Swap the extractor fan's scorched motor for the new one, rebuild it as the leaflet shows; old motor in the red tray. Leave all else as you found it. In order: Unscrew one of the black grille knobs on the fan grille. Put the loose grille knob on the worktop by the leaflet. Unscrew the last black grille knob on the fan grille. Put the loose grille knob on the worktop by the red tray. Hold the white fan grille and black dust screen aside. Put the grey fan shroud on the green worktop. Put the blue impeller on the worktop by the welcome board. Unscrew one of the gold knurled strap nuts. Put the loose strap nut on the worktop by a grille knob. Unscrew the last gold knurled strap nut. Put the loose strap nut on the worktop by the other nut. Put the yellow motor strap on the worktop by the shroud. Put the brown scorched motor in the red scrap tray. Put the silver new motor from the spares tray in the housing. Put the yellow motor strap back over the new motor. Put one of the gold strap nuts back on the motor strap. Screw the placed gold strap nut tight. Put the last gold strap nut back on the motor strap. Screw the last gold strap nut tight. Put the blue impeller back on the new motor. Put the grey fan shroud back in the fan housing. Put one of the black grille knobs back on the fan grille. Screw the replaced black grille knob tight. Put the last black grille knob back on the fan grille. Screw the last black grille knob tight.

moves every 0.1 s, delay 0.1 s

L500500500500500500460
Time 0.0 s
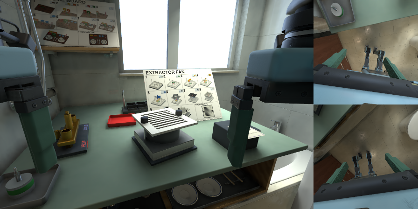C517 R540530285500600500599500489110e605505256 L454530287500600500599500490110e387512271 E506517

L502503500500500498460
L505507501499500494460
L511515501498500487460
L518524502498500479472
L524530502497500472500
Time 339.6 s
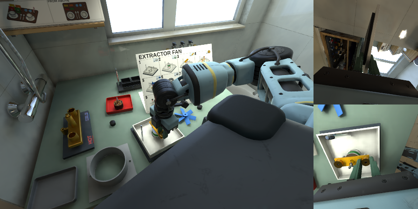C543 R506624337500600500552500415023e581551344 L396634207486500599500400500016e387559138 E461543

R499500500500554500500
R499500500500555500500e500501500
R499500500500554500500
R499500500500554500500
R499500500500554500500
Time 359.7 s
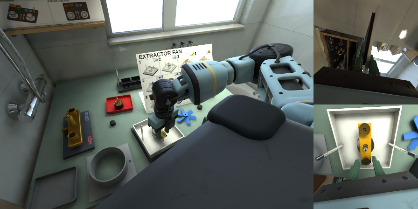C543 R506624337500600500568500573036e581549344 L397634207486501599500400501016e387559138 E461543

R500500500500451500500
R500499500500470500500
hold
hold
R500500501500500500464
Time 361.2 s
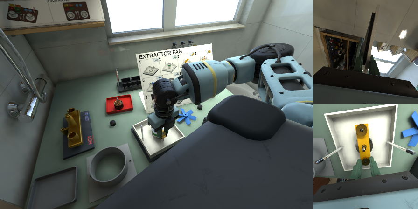C543 R507624337500600500586500552023e581549344 L397634207486501599500400501016e387559138 E461543

R500500499500554500500
R500500499500554500500
R500500499500554500500
R499500499500554500500e499501500
R499500499500554500500
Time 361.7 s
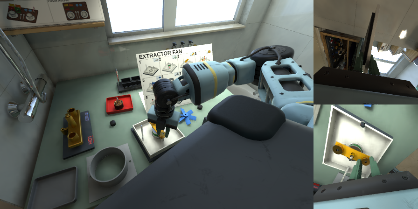C543 R507624337500600500589500455023e581550344 L397634207486501599500400501016e387559138 E461543

R499500499500554500500
R499500499500554500500
R499500499500554500500e500500500
R499500500500554500500
R499500500500555500500
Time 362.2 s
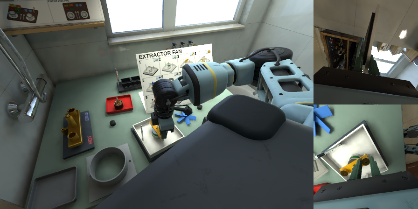C543 R507624337500600500510500400023e581551344 L396634207486500599500400500016e387559138 E461543

R499500500500554500500
R499500500500554501500e500501500
R499500500500554501500
R499500500500554500500
R499500500500554500500
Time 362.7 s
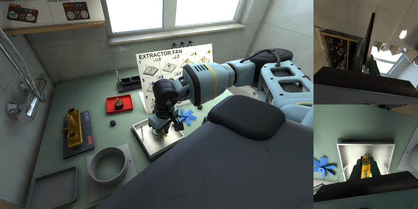C543 R507624336500600500421500438023e582552344 L397634207486501599500400501016e387559138 E461543

R499500500500554500500e500500500
R499500501500555500500
R499500501500555500500
R500500501500555500500
R500500500500550500500
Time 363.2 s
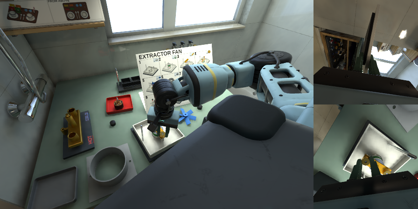C543 R507624337500600500406500533023e582554344 L397634207486501599500400501016e387559138 E461543

R500499500500530500500e500499500
hold
hold
hold
hold
R500500500500501500500
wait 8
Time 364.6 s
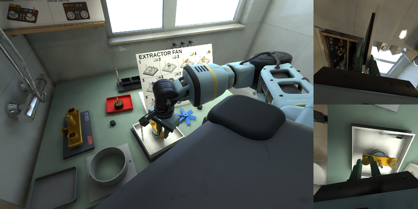C543 R507624337500600500423500564023e582554344 L397634207486501599500400501016e387559138 E461543

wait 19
R500500500500501500512
hold
hold
hold
R500498500
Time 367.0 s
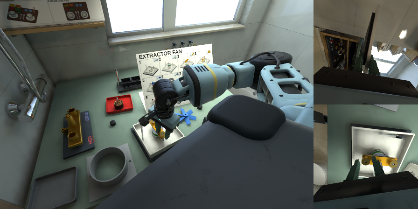C543 R507624337500600500424500565035e582554343 L397634207486501599500400501016e387559138 E461543

R500492500
R500484501500500500540
R501472502500500500540
R506466506500501500538
R516473521500503500500
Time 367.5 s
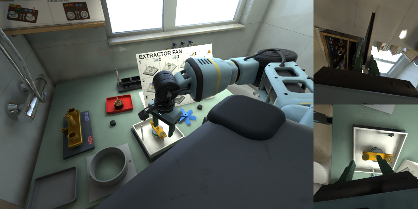C543 R507615337499600500424500565071e583552343 L397634207486501599500400501016e387559138 E461543

R527486533500503499500
R533494540500503500500
R533499541500503500500
R533500542500504500500
R533503541500504499500
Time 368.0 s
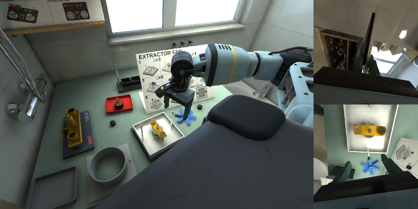C543 R522609356499600500428500569087e595549337 L397634207486501599500400501016e387559138 E461543

R532511540500504499500
R528520535501504500500
R520530525501503500500e503502498
R512533514501503500500e498502501
R504525506
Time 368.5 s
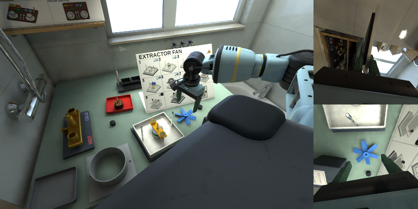C543 R536619373500600500433500574087e601549334 L397634207486501599500400501016e387559138 E461543

R501516502500501500500
R500508500
hold
R500500500
hold
hold
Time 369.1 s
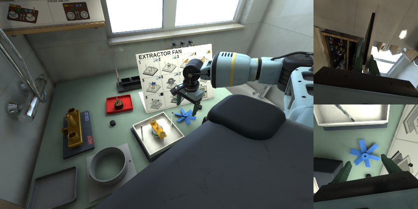C543 R536625374500600500434500575087e599551335 L396634207486501599500400501016e387559138 E461543

hold
hold
hold
R500501500
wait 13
R501506499
R502514498
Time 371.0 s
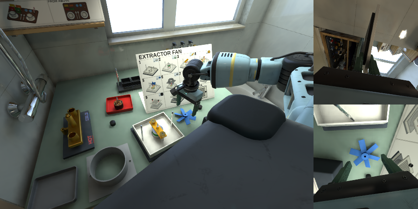C543 R536626374500600500434500575087e599551335 L396634207486501599500400501016e387559138 E461543

R502522499
R501526499
R501522500
R500514500
R500507500
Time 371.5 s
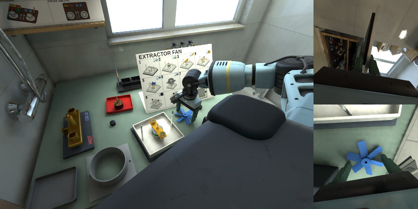C543 R537637374500600500434500575087e598554335 L396634207486501599500400501016e387559138 E461543

hold
hold
R500500500500501500460
R500500500500501500460
R500500500500500500460
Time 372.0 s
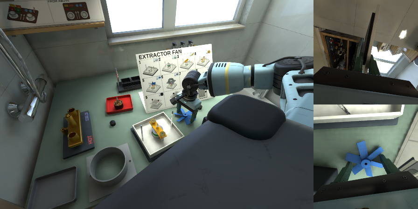C543 R537638374500600500435500576075e597554336 L396634207486501599500400501016e387559138 E461543

R500500500500500500460
R500500500500500500460
R500500500500500500460
R500500500500500500460
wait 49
R500493500
R500485500
R500471500500499500500
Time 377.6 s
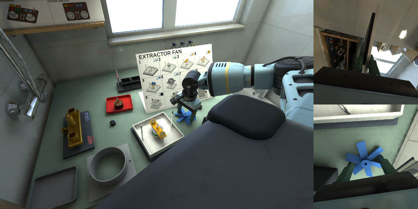C543 R537637374500600500435500576072e598554335 L396634207486501599500400501016e387559138 E461543

R500459500500498500500
R500449500500498500500
R500446499
R498446498500498500500
R493447495500497500500
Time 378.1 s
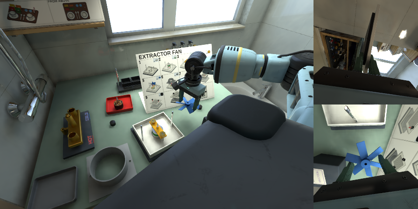C543 R537615374499600500433499574072e602549333 L396634207486501599500400500016e387559138 E461543

R483453487499494499500
R472463479499490499500e485490511
R463478471500487500500
R458490467500486500500
R456499465500486500500
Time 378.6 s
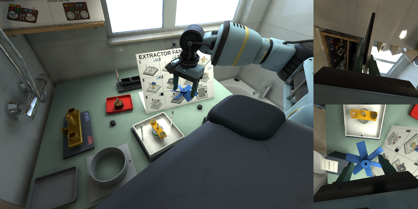C543 R526593365500600500423500564072e598544336 L397634207486501599500400501016e387559138 E461543

R457505466499485500500
R460516469499481501500
R466527473500477501500
R478537482500474500500e480509508
R488541490500474500500
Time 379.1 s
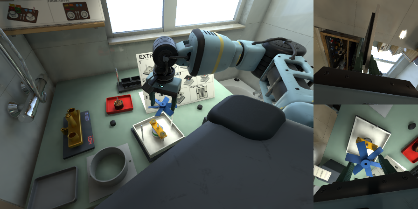C543 R505598348500600500406500535072e582546344 L397634207486501599500400501016e387559138 E461543

R496533497500481501500
R500521499500489501500
R501509500500495500500
R500503500500498500500
hold
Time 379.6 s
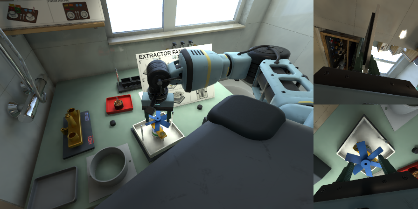C543 R501613345500600500400500506072e578550345 L397634207486501599500400500016e387559138 E461543

hold
hold
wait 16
R501504500
R501509500
R501510500
